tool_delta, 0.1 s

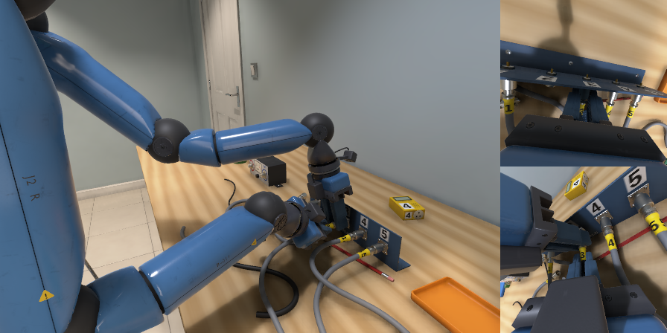R 143 371 592, 59 53 61, 34 52 -79, 11. L 184 370 613, 22 97 -8, 39 -17 -90, 18. Base. Camera 1262, -2 34 94, 100 5 0

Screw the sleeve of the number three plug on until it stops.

R500500501500500500498 L503499501500501500515 B500500500
